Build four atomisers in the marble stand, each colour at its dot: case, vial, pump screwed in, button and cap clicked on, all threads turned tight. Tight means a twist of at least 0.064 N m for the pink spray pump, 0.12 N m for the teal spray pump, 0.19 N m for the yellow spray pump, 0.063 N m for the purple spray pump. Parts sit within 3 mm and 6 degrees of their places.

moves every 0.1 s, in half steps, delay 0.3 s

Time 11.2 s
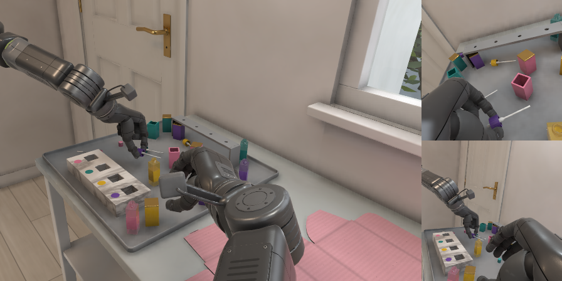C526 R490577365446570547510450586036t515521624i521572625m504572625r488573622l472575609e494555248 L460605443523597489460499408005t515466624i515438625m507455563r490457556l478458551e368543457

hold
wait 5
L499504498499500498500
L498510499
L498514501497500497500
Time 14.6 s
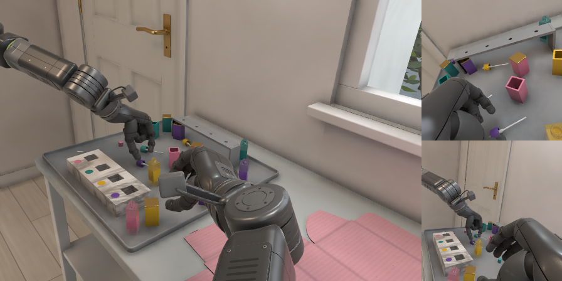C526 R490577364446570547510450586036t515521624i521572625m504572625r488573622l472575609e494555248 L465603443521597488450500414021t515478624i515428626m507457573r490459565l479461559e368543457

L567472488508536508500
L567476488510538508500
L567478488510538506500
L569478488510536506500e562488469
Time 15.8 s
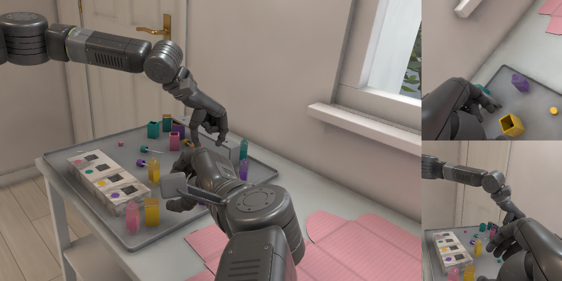C526 R490577364446570547510450586036t515521624i521572625m504572625r488573622l472575609e494555248 L504593437500600499407500464022t515479624i515427626m506456574r490460566l478461560e402537441

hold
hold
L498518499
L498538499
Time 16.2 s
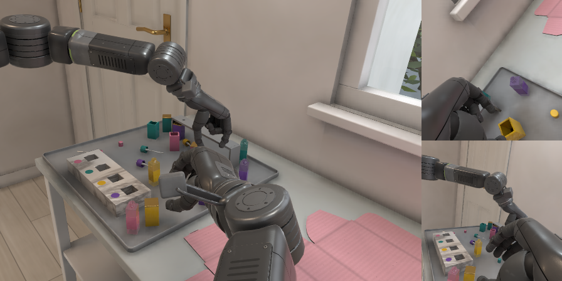C526 R490577364446570547510450586036t515521624i521572625m504572625r488573622l472575609e494555248 L505593437500600500406500467022t515479624i515427626m506456574r490460566l478461560e404538440

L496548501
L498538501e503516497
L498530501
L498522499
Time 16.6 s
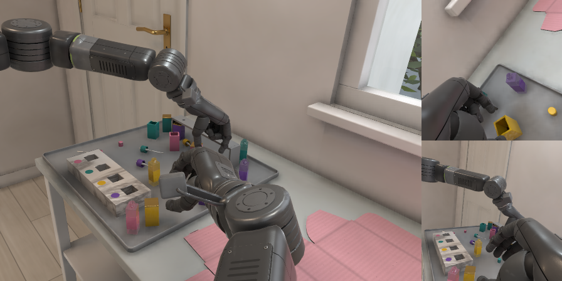C526 R490577364446570547510450586036t515521624i521572625m504572625r488573622l472575609e494555248 L505598437500600500406500466022t515479624i515427626m506456574r490460566l478461560e404540439

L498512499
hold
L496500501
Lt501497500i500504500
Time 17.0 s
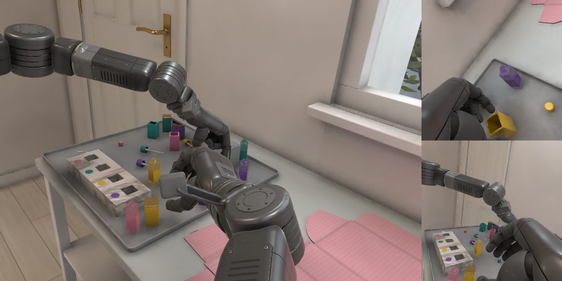C526 R490577364446570547510450586036t515521624i521572625m504572625r488573622l472575609e494555248 L505604437500600500406500466022t515479624i515427626m506456574r490460566l478461560e405543439

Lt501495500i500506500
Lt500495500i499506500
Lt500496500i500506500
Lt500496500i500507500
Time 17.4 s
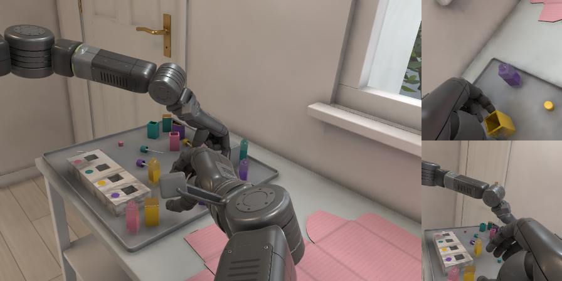C526 R490577364446570547510450586036t515521624i521572625m504572625r488573622l472575609e494555248 L505605437500600500406500466021t515479624i515428626m506456574r490460566l478461560e404544439

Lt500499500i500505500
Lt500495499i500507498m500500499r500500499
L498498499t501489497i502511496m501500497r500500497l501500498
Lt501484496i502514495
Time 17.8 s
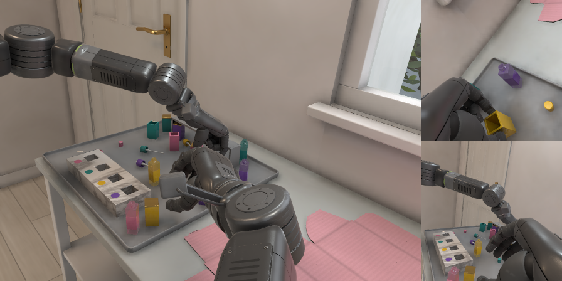C526 R490577364446570547510450586036t515521624i521572625m504572625r488573622l472575609e494555248 L505605437500600500406500466013t515474625i515435626m506456574r490460566l478461560e404544439

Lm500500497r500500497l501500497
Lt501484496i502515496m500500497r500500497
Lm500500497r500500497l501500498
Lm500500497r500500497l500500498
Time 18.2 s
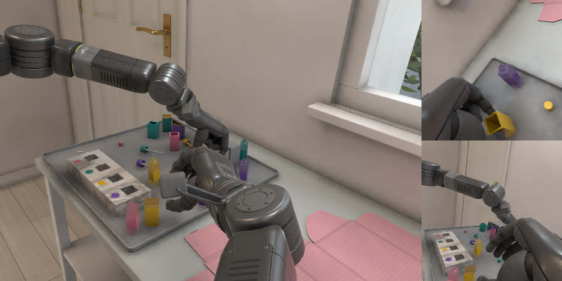C526 R490577364446570547510450586036t515521624i521572625m504572625r488573622l472575609e494555248 L505605437500600500406500466012t515473624i515436625m507456572r490460564l479461558e405544439

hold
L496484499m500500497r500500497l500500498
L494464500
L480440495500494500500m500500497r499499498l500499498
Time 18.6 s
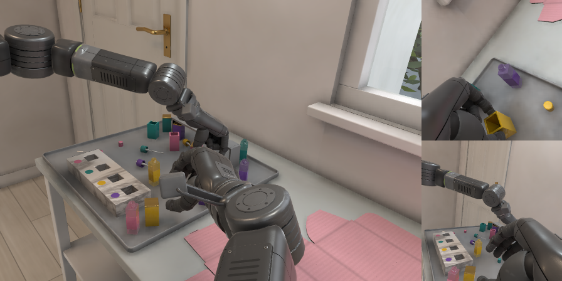C526 R490577364446570547510450586036t515521624i521572625m504572625r488573622l472575609e494555248 L505605437500600500406500466012t515473624i515436626m507456568r491460560l479460555e405544439

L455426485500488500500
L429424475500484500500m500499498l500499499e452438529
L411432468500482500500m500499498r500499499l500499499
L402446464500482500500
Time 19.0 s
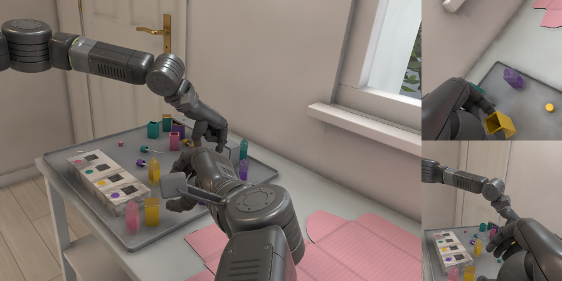C526 R490577364446570547510450586036t515521624i521572625m504572625r488573622l472575609e494555248 L504599437500600500406500465012t515473624i515436626m507456565r490460558l479460553e403541440

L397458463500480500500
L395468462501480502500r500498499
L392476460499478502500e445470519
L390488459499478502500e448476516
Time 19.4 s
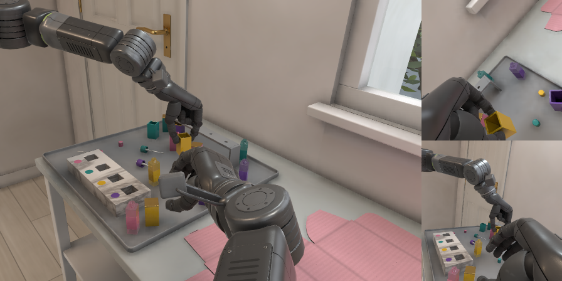C526 R490577364446570547510450586036t515521624i521572625m504572625r488573622l472575609e494555248 L487586430501600500411501454012t515473624i515436626m507455563r490459556l478459552e392530446

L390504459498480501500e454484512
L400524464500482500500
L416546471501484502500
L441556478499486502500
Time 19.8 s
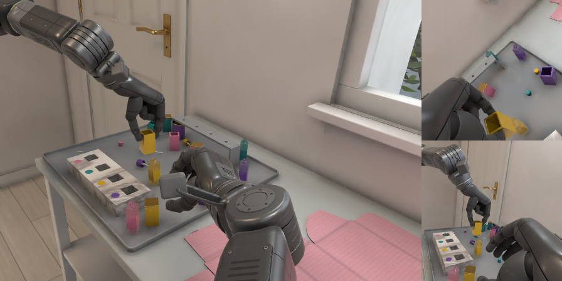C526 R490577364446570547510450586036t515521624i521572625m504572625r488573622l472575609e494555248 L467582422500600500419500441012t515473624i515436626m507455563r490457556l478459551e381525451

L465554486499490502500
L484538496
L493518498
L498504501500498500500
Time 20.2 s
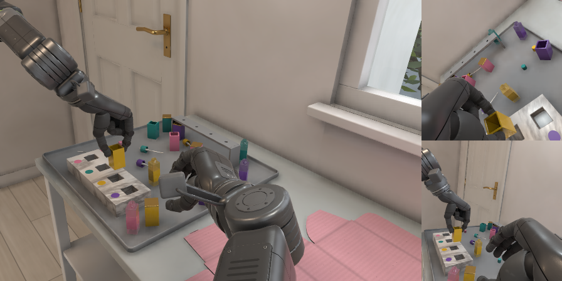C526 R490577364446570547510450586036t515521624i521572625m504572625r488573622l472575609e494555248 L453589417501600500425501434012t515473624i515436626m507455563r490457556l478459551e375527453

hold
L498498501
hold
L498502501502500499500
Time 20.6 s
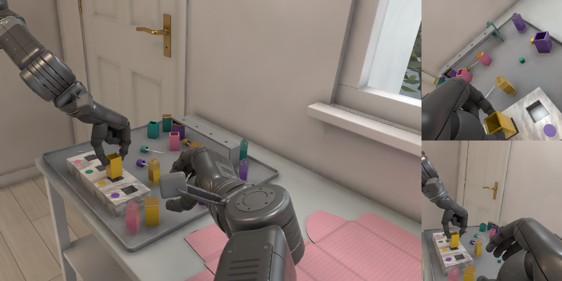C526 R490577364446570547510450586036t515521624i521572625m504572625r488573622l472575609e494555248 L452594417500600500427500432012t515473624i515436626m507455563r490457556l478459551e376530453

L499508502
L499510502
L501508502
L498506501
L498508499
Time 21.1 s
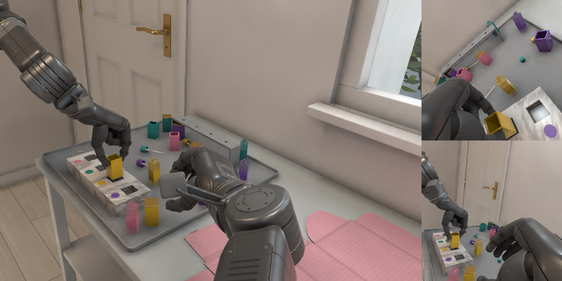C526 R490577364446570547510450586036t515521624i521572625m504572625r488573622l472575609e494555248 L452595417500600501427500432012t515473624i515436626m507455563r490457556l478459551e377530453

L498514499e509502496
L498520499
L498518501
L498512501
